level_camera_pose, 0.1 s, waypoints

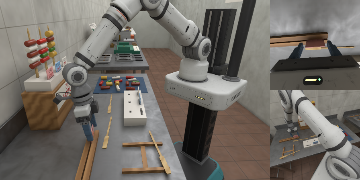R -157 404 552, 16 99 1, -6 0 100, 76. Base. Camera 451, 1 39 92, 100 -1 0
R461601388516599501494500600076 B500500500

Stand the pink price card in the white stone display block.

R461601388517598500494501600054 B501500500
